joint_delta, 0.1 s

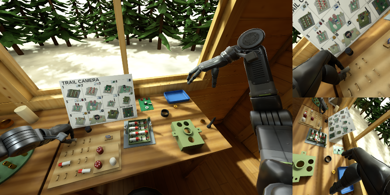R joints 65 55 -16 83 91 -110 -38, 460 -390 288, 0 0 -100, 50 87 0, 96, tips 15 -12 123, 21 106 124, 4 106 125, -13 107 122, -28 104 102. L joints 87 75 -103 121 49 -49 54, 435 306 51, -1 0 -100, -99 13 1, 1, tips 15 -35 124, 16 -58 125, 6 -44 67, -9 -41 59, -21 -40 53. Torso joints 293. Base. Camera 96 -19 564, 74 -17 -65, -22 -98 1

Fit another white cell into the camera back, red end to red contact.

R500500500499500500500500t500500500r500500500l500500500 L525480504500619545301499t502483494i503515495m500500497r500499499l500499498 B500500500
